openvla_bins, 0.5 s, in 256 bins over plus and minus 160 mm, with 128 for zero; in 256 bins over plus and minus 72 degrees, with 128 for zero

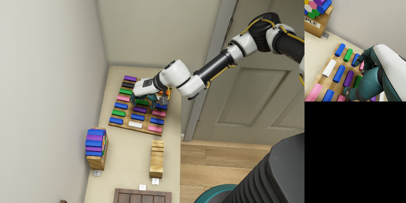R -35 12 1093, -4 58 81, -98 -19 9, 35, tips 15 12 124, 15 81 126, 6 43 74, -10 40 66, -21 39 59. Camera 1040, 2 -53 -85

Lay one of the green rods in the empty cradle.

125 106 172 128 128 128 108 128 128 128 128 128 128 128 128 128 128 128 128 128 128 128
